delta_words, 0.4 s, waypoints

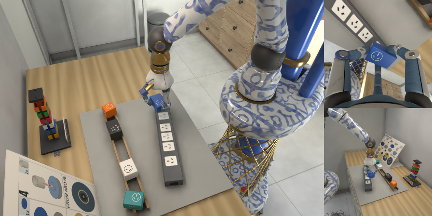R -6 639 664, -1 100 0, -45 0 89, 46, tips 0 -30 146, 27 16 146, -28 16 146. Base. Camera 768, 0 71 71, 100 0 0

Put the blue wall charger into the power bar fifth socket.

R right 15 down 15 away 17 cw 20 close 16t500508497i489494496m510495497 B500500500
